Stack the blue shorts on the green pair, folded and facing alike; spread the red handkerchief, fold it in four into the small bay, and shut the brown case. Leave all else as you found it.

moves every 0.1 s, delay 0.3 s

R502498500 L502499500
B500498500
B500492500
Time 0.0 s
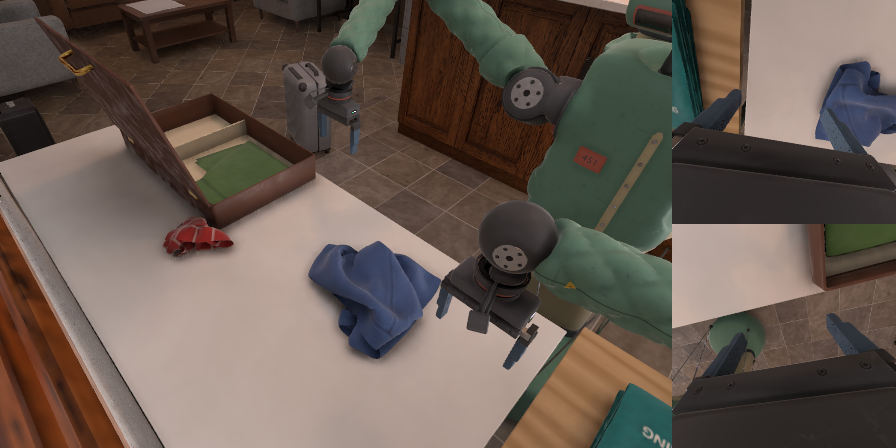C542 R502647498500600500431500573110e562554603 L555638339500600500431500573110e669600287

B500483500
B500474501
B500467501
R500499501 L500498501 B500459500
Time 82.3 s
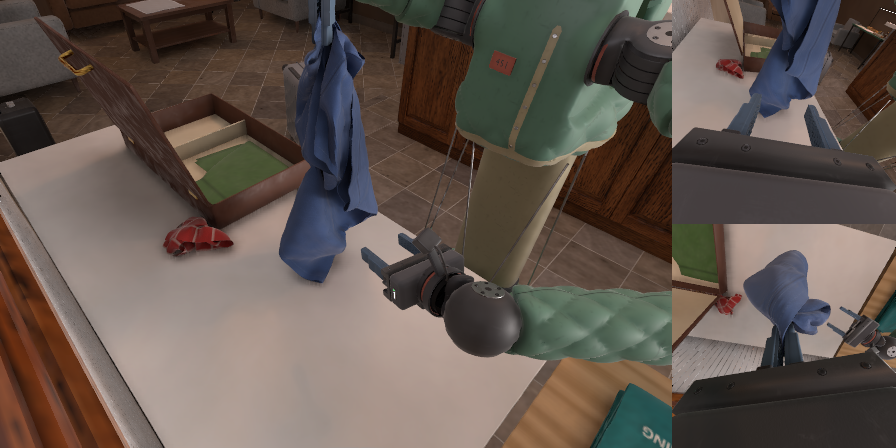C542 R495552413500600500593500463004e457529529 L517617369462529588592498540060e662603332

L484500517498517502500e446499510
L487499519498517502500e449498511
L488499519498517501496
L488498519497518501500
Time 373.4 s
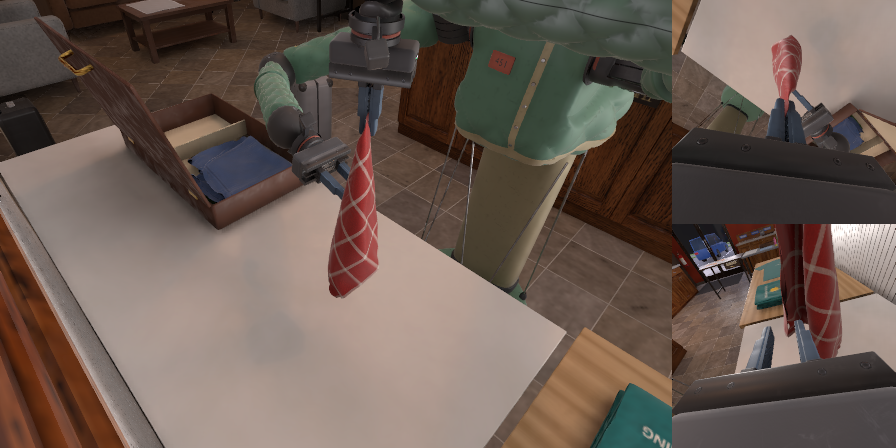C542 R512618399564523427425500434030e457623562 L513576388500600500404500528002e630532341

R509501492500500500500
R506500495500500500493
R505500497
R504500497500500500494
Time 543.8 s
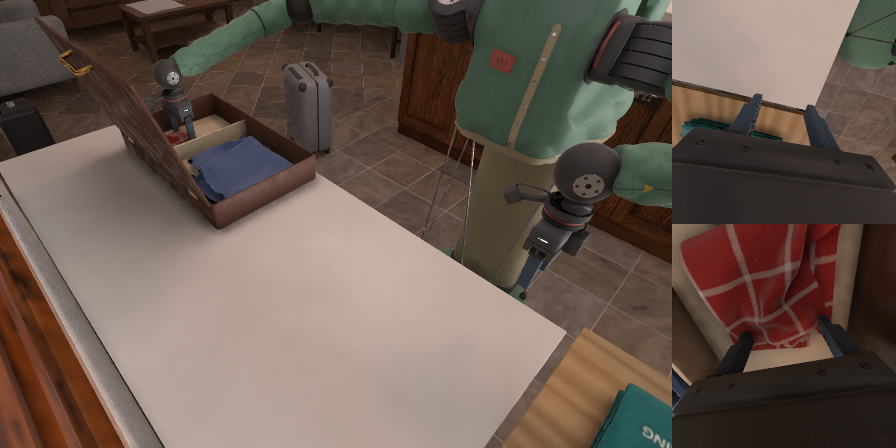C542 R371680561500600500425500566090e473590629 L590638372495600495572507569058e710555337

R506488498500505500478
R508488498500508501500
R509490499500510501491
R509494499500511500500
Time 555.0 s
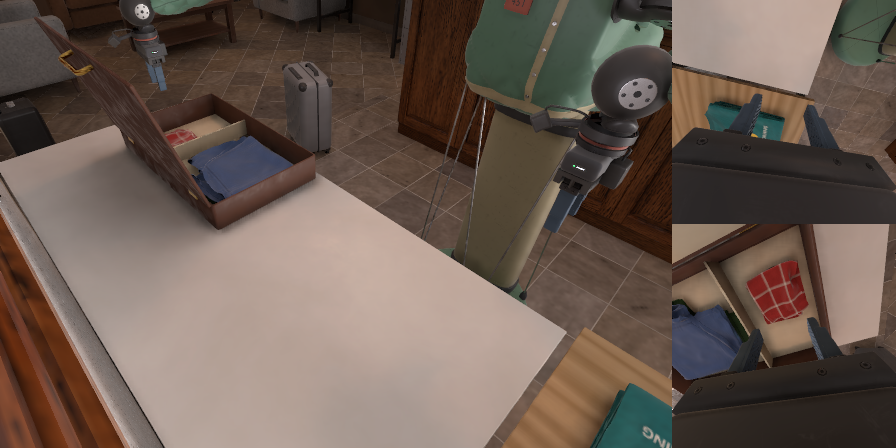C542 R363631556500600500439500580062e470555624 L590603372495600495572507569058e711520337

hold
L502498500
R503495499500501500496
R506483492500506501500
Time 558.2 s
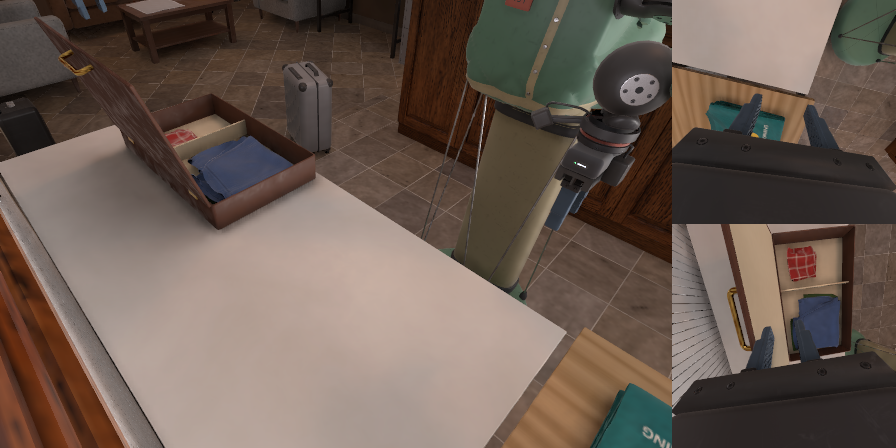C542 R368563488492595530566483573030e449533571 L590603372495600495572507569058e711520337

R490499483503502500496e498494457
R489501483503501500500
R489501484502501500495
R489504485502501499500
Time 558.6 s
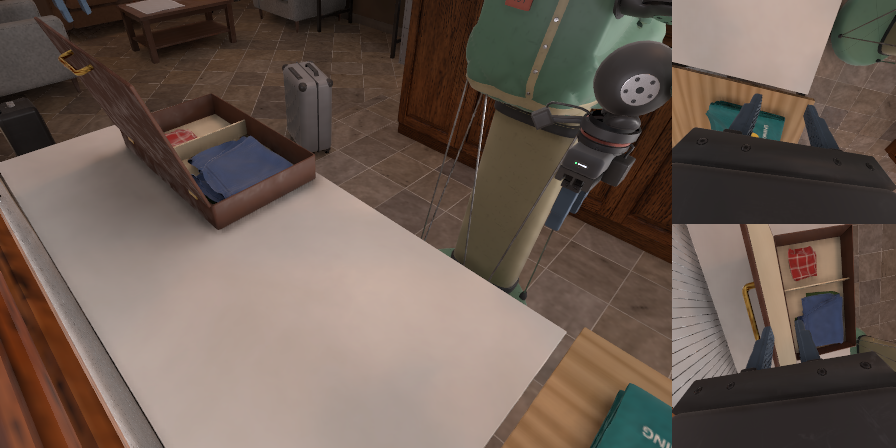C542 R363563480494594534569479569030e448528558 L590603372495600495572507569058e711521337

R489506485503501499500
R489509486503501499500
R489511487502501499500
R493507492
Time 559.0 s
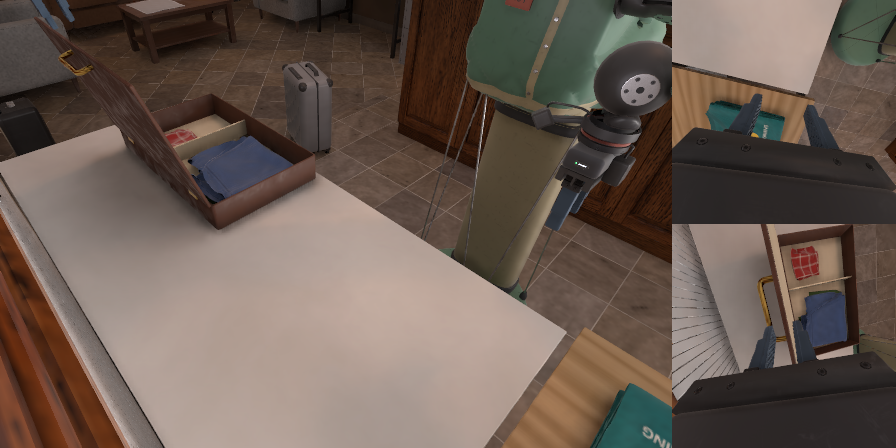C542 R358565473496592538570475567025e448528544 L590603371495600495572507569058e711520337

hold
hold
hold
R500504503500500500497
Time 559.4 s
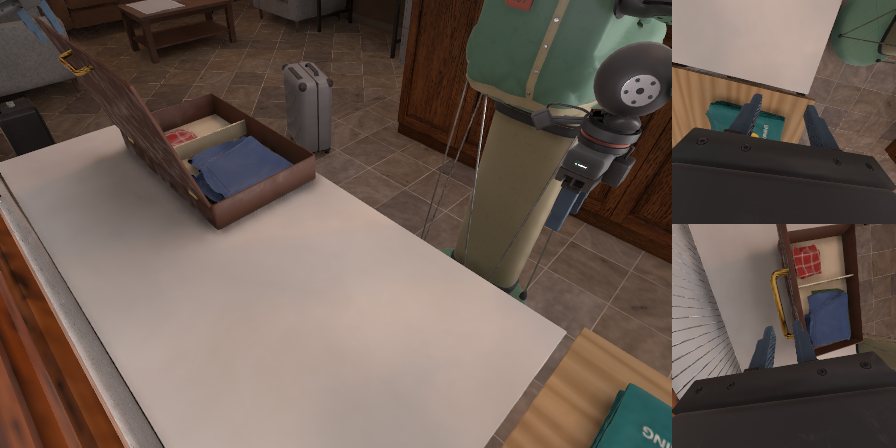C542 R354568469498592540570473566025e449529535 L590604371495600495573507569058e711520337

R498511504
R498515504
R499514505
R499513505
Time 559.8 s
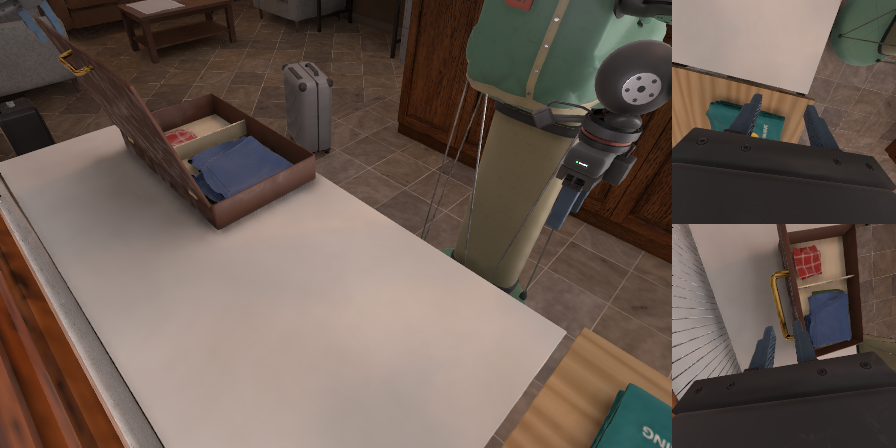C542 R354570470497592540570473566022e449530535 L590603372495600495572507569058e711520337

R499513506
R500513506
R501513506
R501515507e501508487
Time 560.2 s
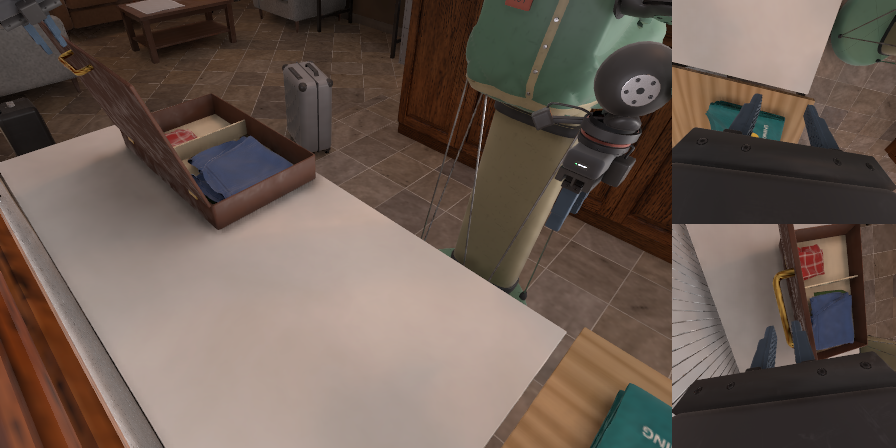C542 R353577471497592540570473566022e449533536 L590603371495600495572507569058e711520337

R501516508e501508489
R501515508e502508491
R501515509
R502513508
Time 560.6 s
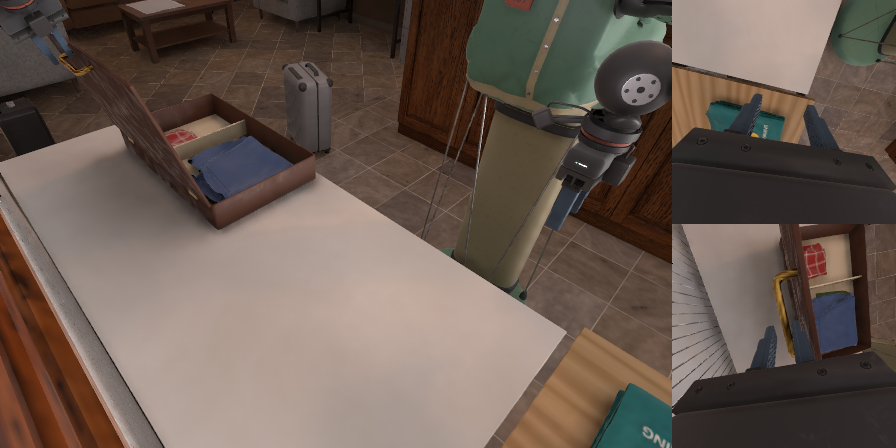C542 R352583474497592540570473566022e448536538 L590603371495600495572507569058e711521337

R502511507
R502508505
R502505504
hold
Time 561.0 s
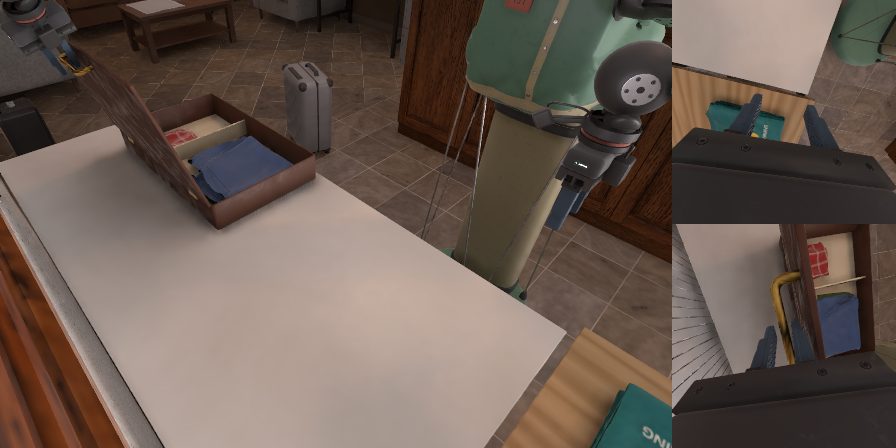C542 R352590477497592540570473566022e448538542 L590603372495600495572507569058e711521337

hold
R502498501500500500493
hold
R502499501
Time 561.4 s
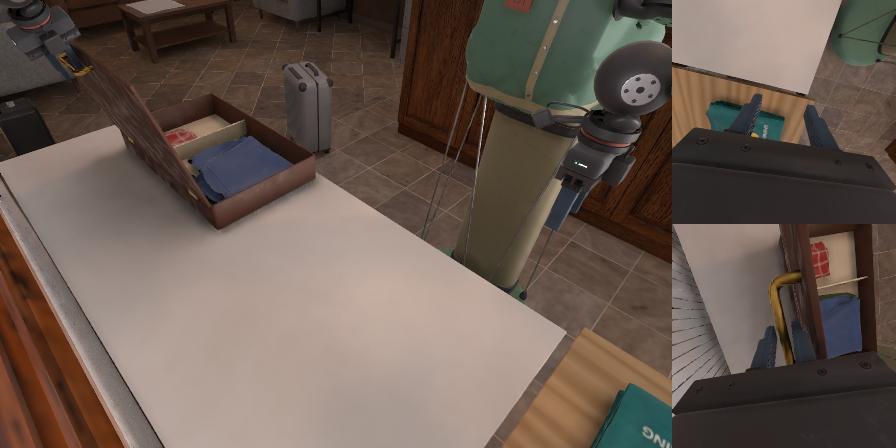C542 R352591478497592540570473566022e448539543 L590603371495600495572507569058e711521337

hold
hold
hold
hold
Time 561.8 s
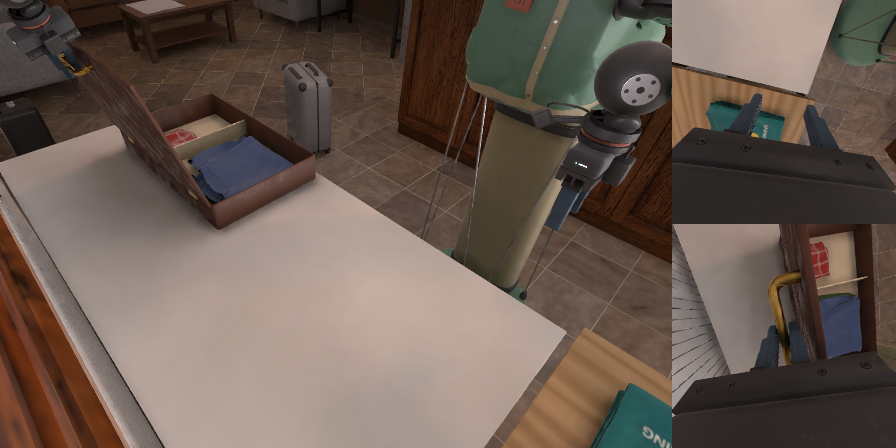C542 R352592478497592540570473566015e448539543 L590603371495600495572507569058e711521337

hold
R502498502
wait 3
R503498502
R505497503499500501500
R506496505
R507495506498500501500
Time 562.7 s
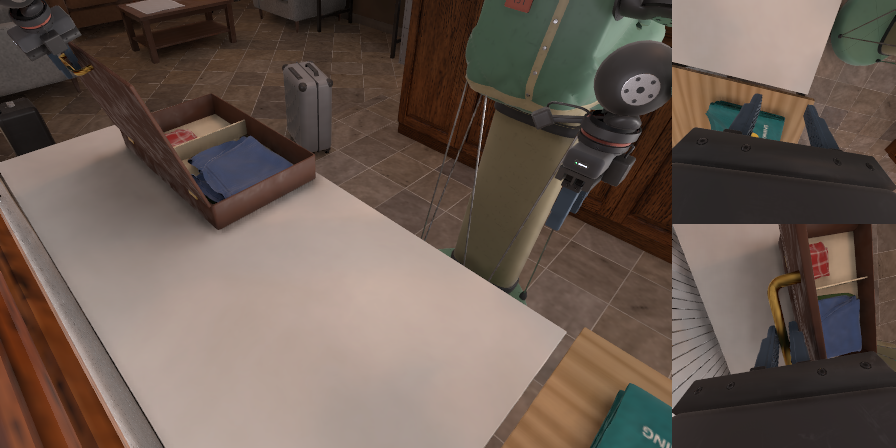C542 R352592478497592540570473566015e448539543 L590603371495600495572507569058e711521337

R509494507498500502500
R511493509497500502500
R513493510497500502500
R514493513496500502500
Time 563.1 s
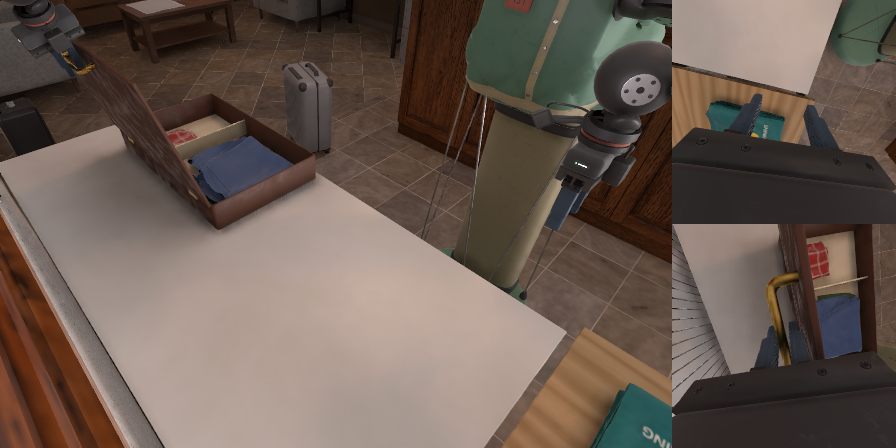C542 R354591480496592538570476567015e448539551 L590603371495600495572507569058e711521337

R516492514496500503500
R518492516495501503500e503500527
R520493517495501503500e504499528
R521493519494500504500
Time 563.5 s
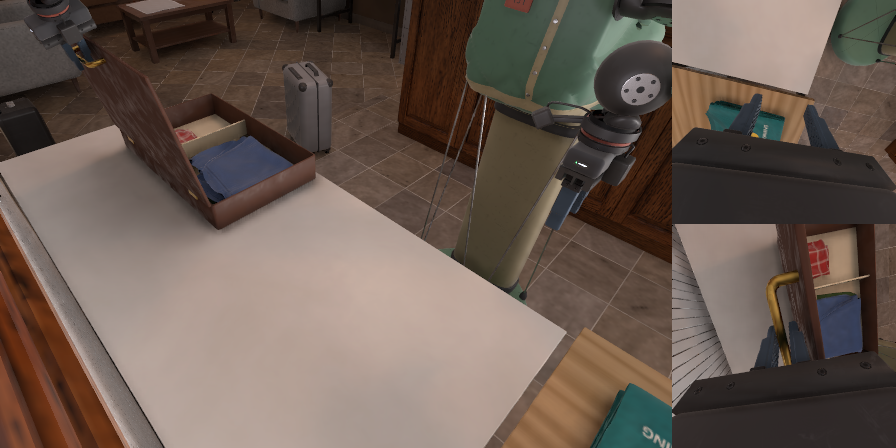C542 R359588484493594534571481568015e448539564 L590603372495600495572507569058e711521337

R522494519494500504500
R522495519494500504500
R523496519494500504500
R523497520494500504500
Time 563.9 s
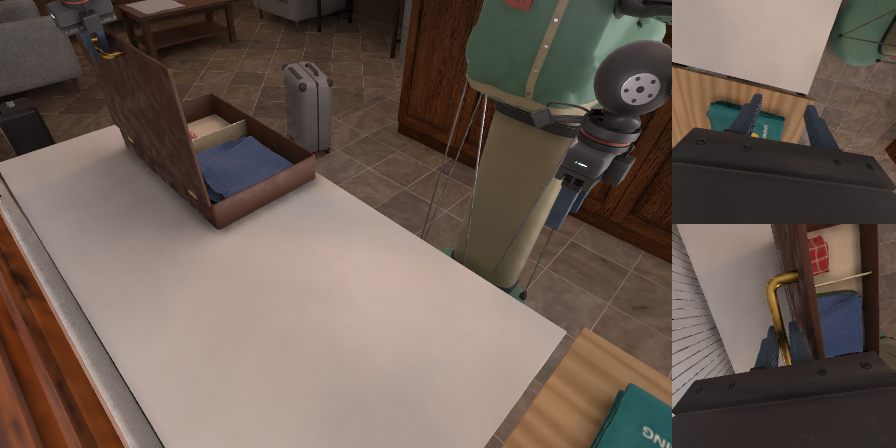C542 R367586491487596526572491569015e451539581 L590603372495600495572507569058e711521337

R524498520494500503500
R524499520494500504500
R523501520494500504500
R522501520494500504500
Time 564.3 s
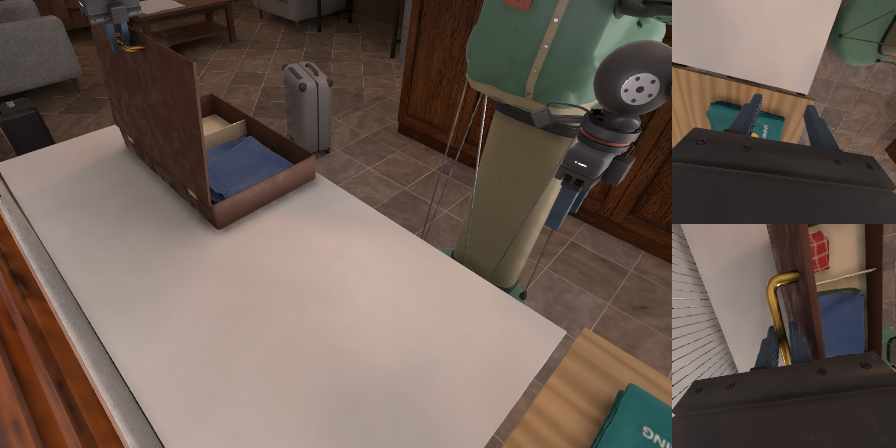C542 R377585501481597517572502569015e456540599 L590603372495600495572507569058e711521337

R521502518495500503500e512499525
R520503516495500503500
R518503514495500503500
R516504513496500503500
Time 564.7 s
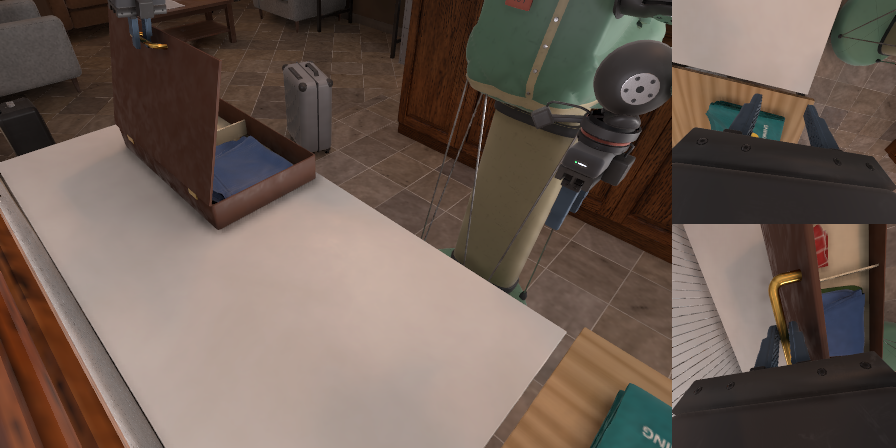C542 R384586508475596510572511569015e463541614 L590603372495600495572507569058e711521337

R511501508
R505499503499500500500
hold
hold
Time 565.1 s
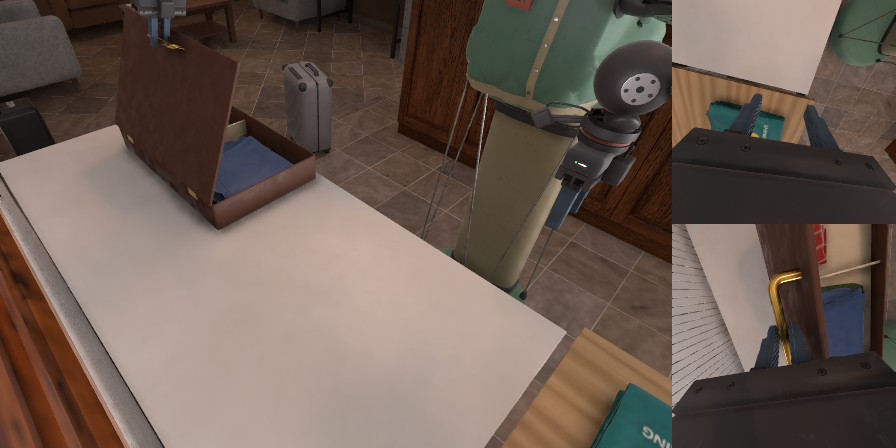C542 R391589514471596504571519568015e468541623 L590603372495600495572507569058e711521337

R503500502499500501500
R505501504
R508503507498500502500
R510503507497500502500
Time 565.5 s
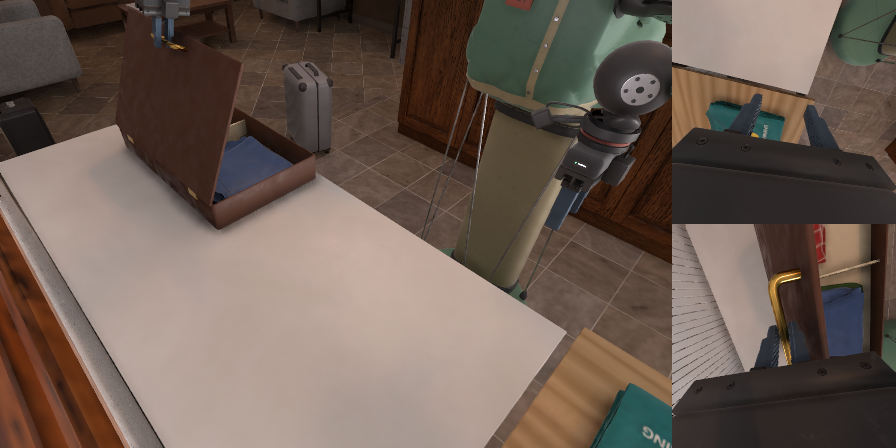C542 R391589514472596503571519568015e469541624 L590603371495600495572507569058e710521337

R512505509497500502500
R513506511496500503500
R515509513496500503500
R517511515495499504500
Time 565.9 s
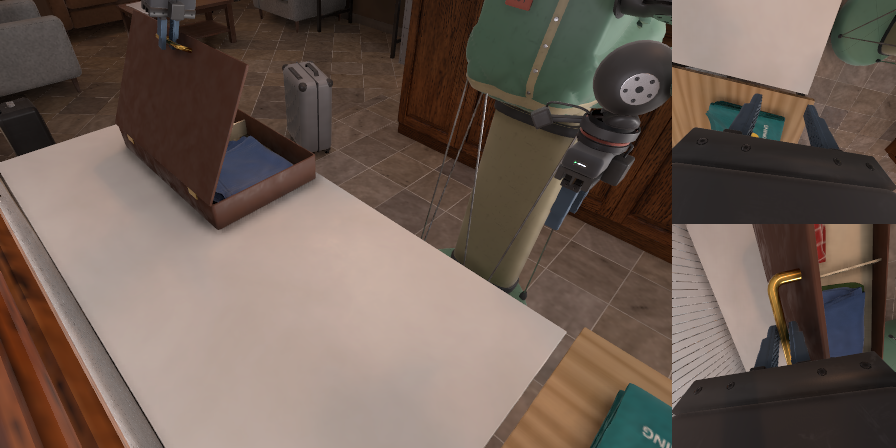C542 R394591517469595500571523567015e473541630 L590603372495600495572507569058e711521337

R519512516495499504500
R519512516494500504500
R519513516494500504500
R520514516494499504500
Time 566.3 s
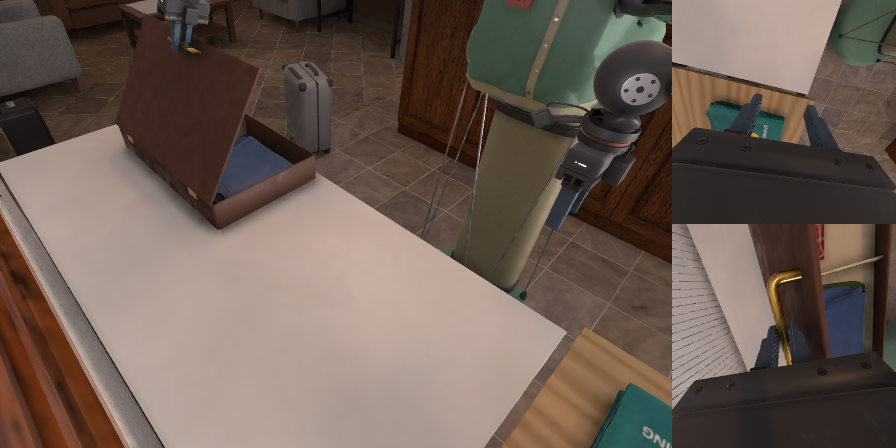C542 R400595523465593494569530566015e480540640 L590603372495600495572507569058e711521337

R520515516494499504500
R519515515494499504500
R517516515494499505500e518498517
R517518514494500505500e518500516
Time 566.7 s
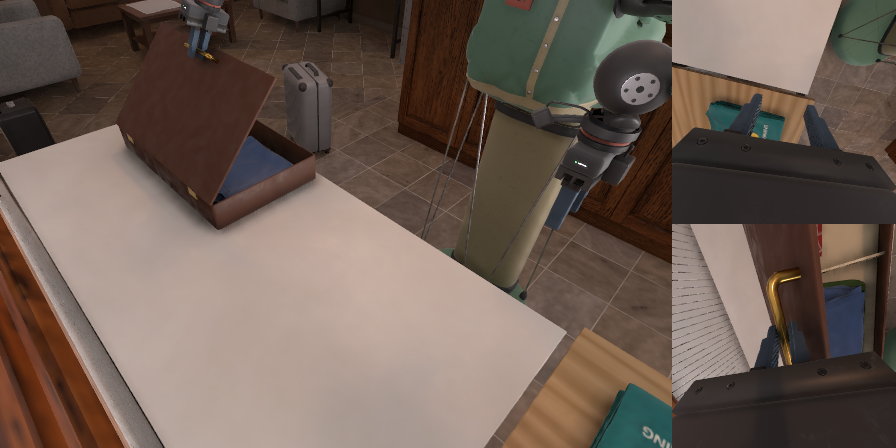C542 R408602530460590486567540563015e490538650 L590603372495600495572507569058e710521337

R516518513494500504500
R516519513494499504500
R515520512494499504500
R515521512495499505500
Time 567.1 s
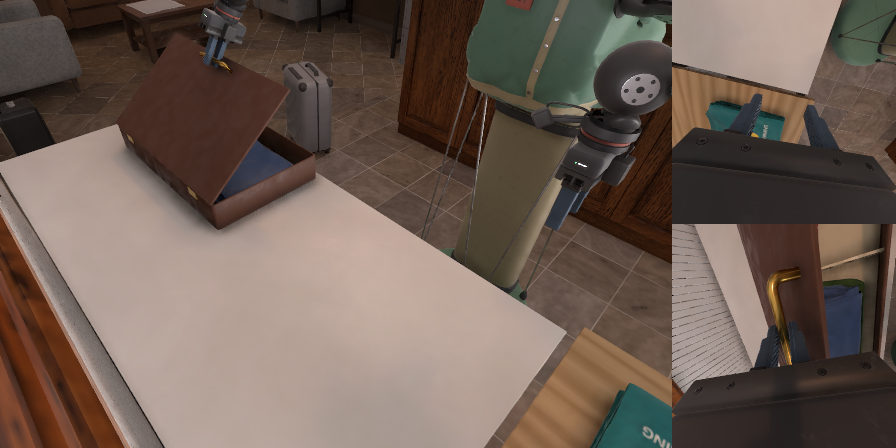C542 R414610536454586478563549560015e499537658 L590603372495600495572507569058e710521337

R514522511494499505500
R514523511494499504500
R513523510494499504500
R512523509495499505500
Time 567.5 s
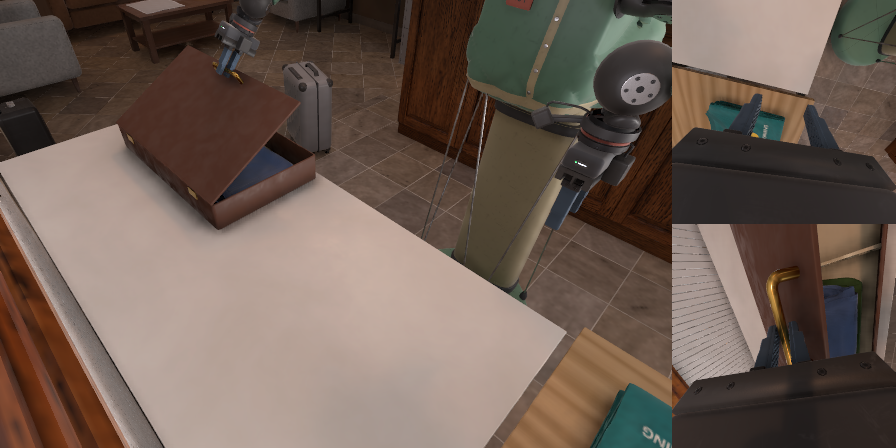C542 R420619541449581471559558556015e507534663 L590603372495600495572507569058e710521337

R511523508495499505500
R509522507495499504500e503508503
R508521507495499504500
R508520506495499504500
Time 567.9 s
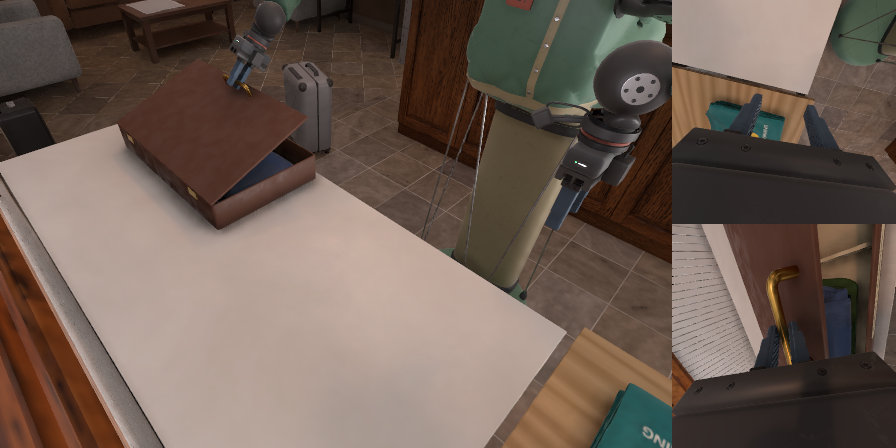C542 R424630545444575463554566552015e510534666 L590603372495600495572507569058e710521337

R508520505495499504500
R507519504495499503500
R506517503496499503500
R504515502497500503500
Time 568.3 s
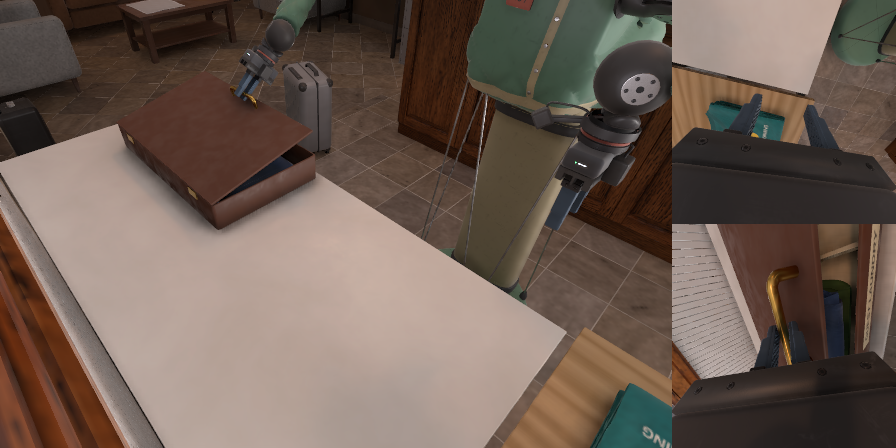C542 R427639548441569457550573547015e513538667 L590603372495600495572507569058e710521337

R504512502497500503500
R503509501498500502500
R503508501498499502500
R502506500
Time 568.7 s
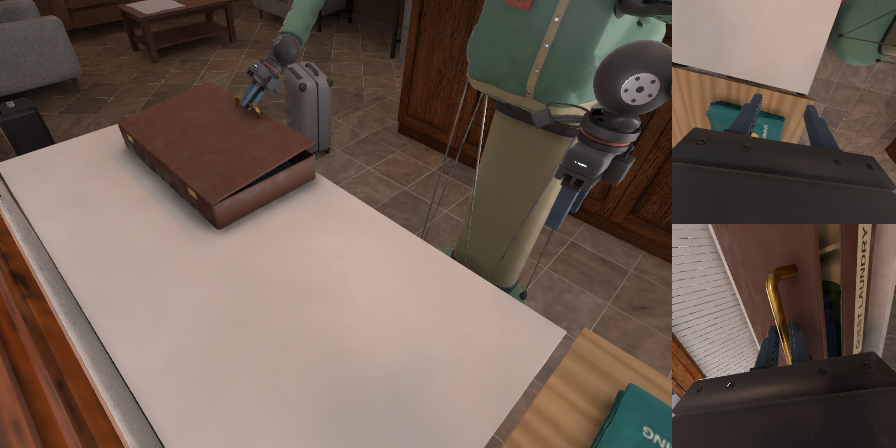C542 R429647549439563453546577544015e514544668 L590603372495600495572507569058e710521337

R502503501
hold
R501498500
hold
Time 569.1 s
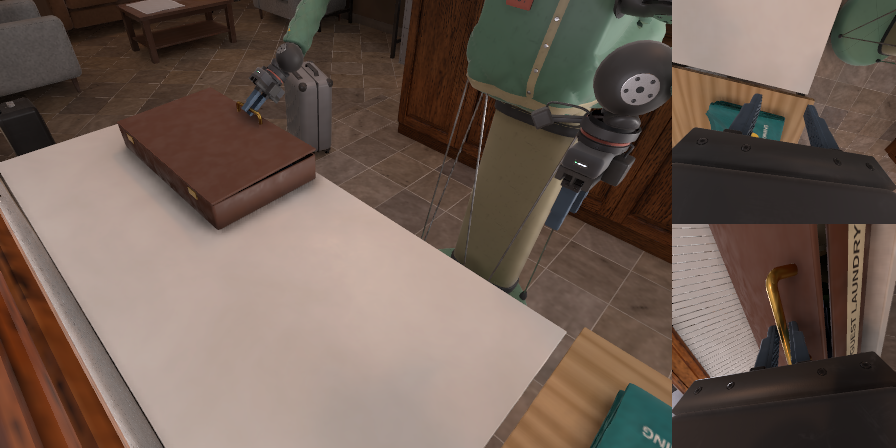C542 R430651549438561451544579542015e515547668 L590603372495600495572507569058e710521337

hold
R501499500
R501501500499499500500
R501503500
R501503500499499500500
R501503500499498499500
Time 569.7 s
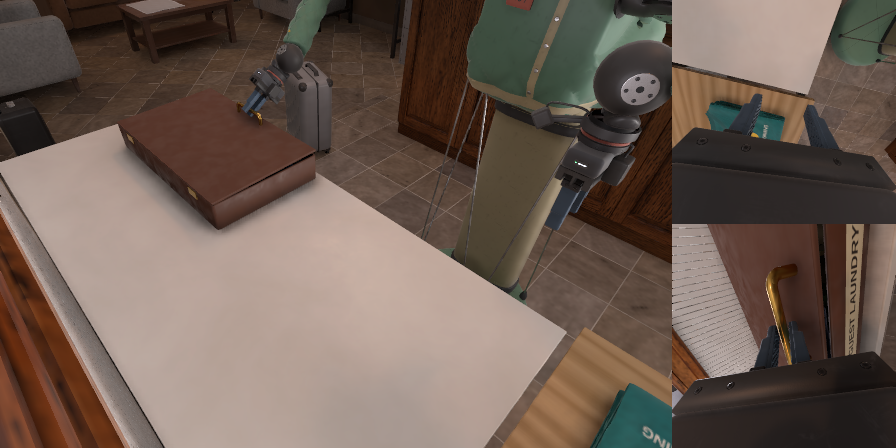C542 R430652550438561450544579542015e515547668 L590603372495600495572507569058e710521337

R501503500
R500502500
R501502500499499500500
R502501500
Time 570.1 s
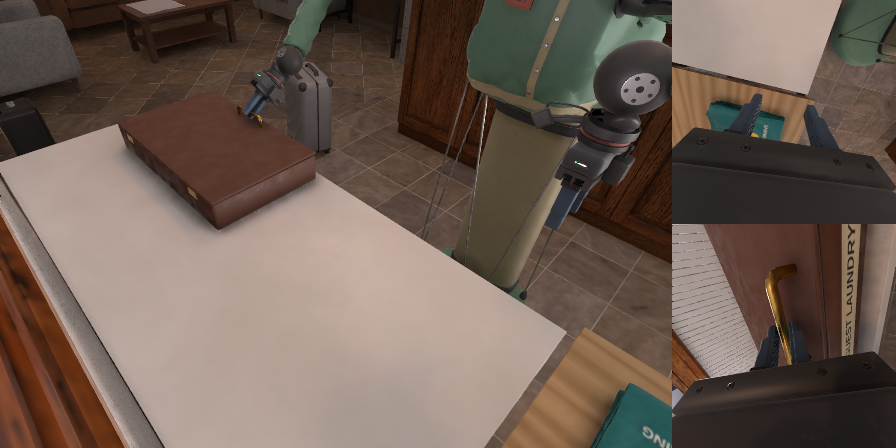C542 R430654550440561448545579542015e515548668 L590603372495600495572507569058e710521337

hold
hold
hold
R502497501e499500500
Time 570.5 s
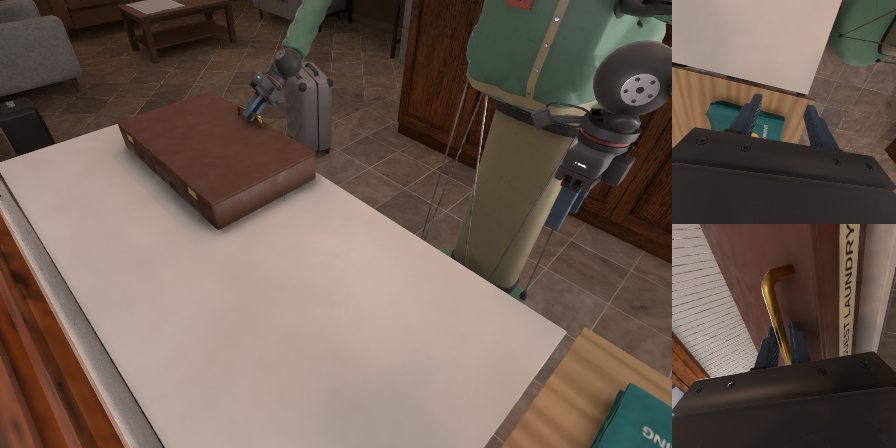C542 R430655549441561447544579542015e515550668 L590603372495600495572507569058e710521337

R503495502500500500503e502502501
R505492503e506503503
R507491505e507502503
R509490507e511500506
R511489509500500500504e514500507
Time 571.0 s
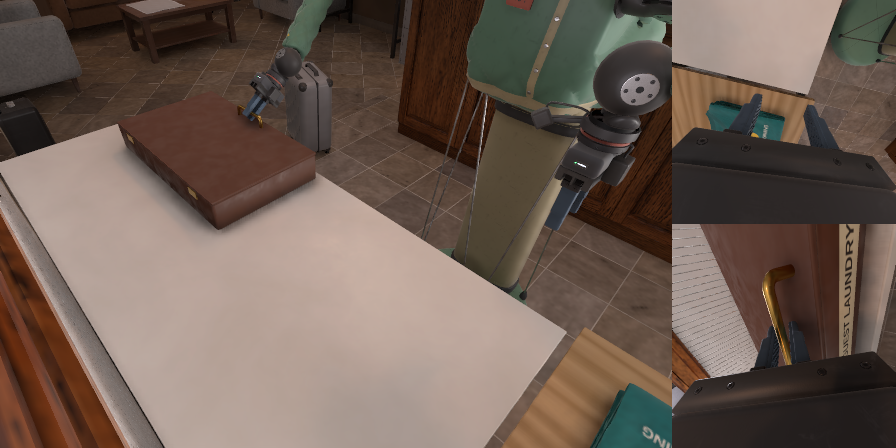C542 R430654550441561447544579542018e518550669 L590603372495600495572507569058e710521337

R513487510e517497509
R513485509500500500504e514491508
R512483508501499500500e508487504
R510482506501499500506
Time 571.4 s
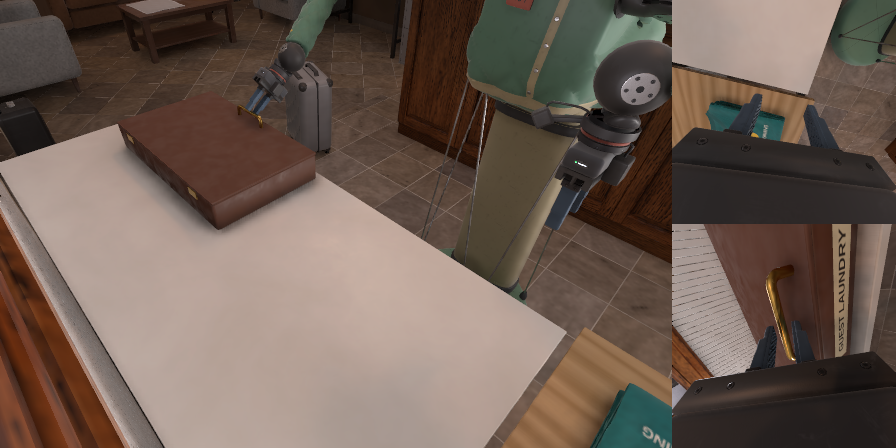C542 R434651553441561447544579542022e525550673 L590603372495600495572507569058e710521337

R510482504502499499500
R511480502503499498508
R511479502505498498500
R511478502506498498510
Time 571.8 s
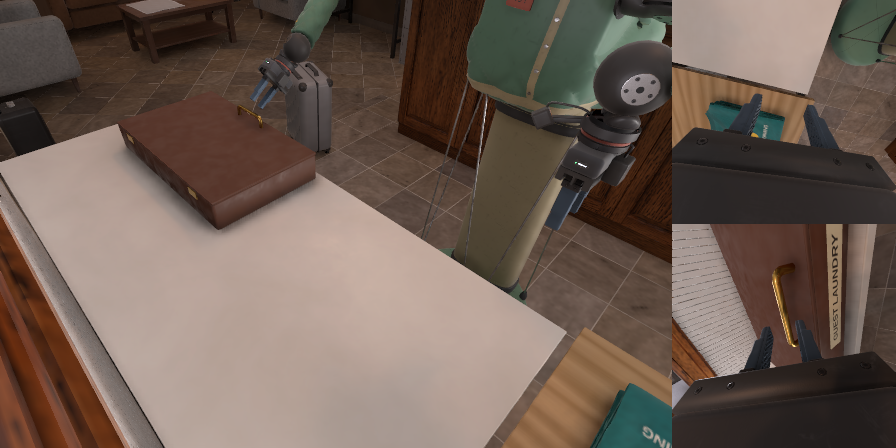C542 R438644556441562448544579543032e529543676 L590603372495600495572507569058e710521337

R512477501506498497500e494467496
R513476499507497496512e496469497
R513475499508496495500e496472495
R513474498509496495513
